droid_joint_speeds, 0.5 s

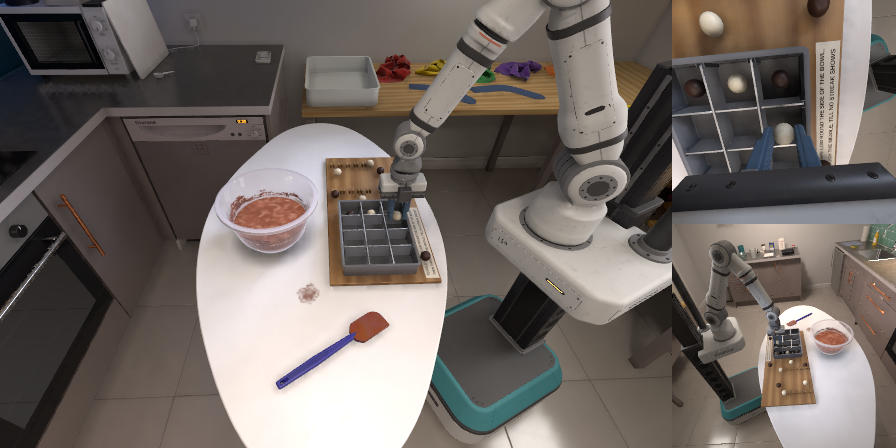R joints 37 24 131 0 25 76, 368 -233 80, 0 1 -100, -92 40 0, 26. Torso joints 532. Base. Camera 818 307 688, -32 -65 -69, -90 44 1

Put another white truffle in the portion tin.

[-0.01, 0.19, 0.00, -0.03, -0.18, 0.03, 0.77, 0.000, 0.000, 0.000, 0.000]
